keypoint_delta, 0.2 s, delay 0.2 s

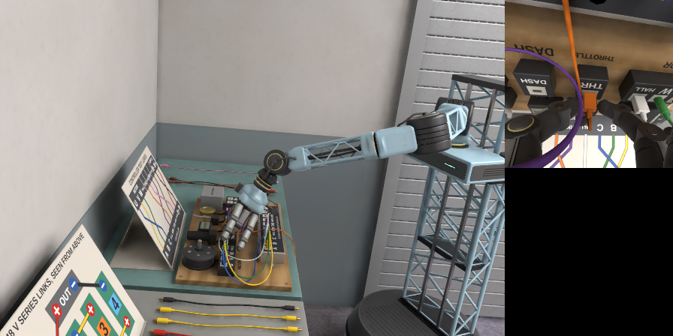R -21 718 1461, -53 84 -10, 11 -5 -99, 23, tips 0 -24 176, 30 119 162, 0 22 178, -30 117 163. Base. Camera 1612, 3 32 95, 100 -8 0

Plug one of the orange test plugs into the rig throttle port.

R513480502500500504501499494t500497500i500506494m500503501r500513489 B500500500
